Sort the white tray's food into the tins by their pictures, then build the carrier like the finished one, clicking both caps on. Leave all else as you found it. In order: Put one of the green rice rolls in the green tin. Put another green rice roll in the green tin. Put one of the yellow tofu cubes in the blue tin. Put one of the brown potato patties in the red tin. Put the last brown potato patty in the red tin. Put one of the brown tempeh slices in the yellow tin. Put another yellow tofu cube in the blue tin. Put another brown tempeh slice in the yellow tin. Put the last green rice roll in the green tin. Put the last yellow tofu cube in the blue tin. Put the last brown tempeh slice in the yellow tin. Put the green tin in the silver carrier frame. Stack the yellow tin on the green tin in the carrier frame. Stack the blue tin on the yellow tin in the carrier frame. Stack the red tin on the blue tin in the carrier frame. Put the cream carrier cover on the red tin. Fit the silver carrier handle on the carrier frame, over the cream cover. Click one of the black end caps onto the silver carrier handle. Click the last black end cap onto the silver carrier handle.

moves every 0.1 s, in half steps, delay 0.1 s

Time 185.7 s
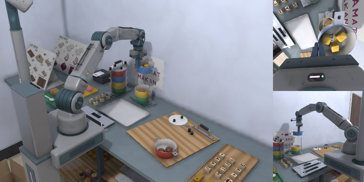C529 R502702706500600499584500554002e452631635

R496514515500502500500
hold
R502498499502500499500
hold
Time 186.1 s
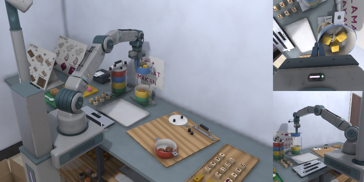C529 R501706711500600499585501553002e453636638

R499498498
hold
hold
hold
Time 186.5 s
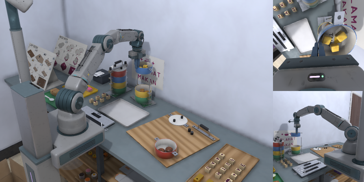C529 R501706710500600500585500553002e452635638

R497514499
R495530498
R496542497
R499546498
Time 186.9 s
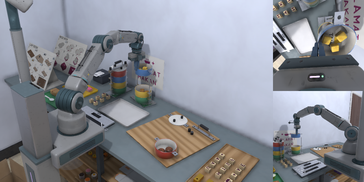C529 R500710710500600500585500553002e452636638

R499540498
R500530500
R500522500
R500522500
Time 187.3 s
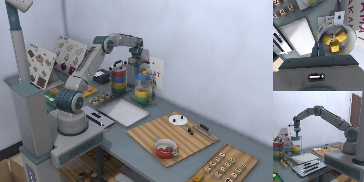C529 R500718710500600500585500553002e452637639

R500520500
R500518500
hold
hold
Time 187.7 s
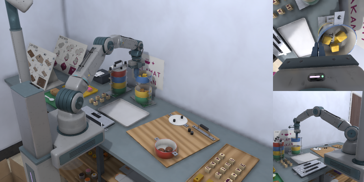C529 R500723710500600500585500553002e453639640

R500498500
hold
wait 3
R501520497
R501542497
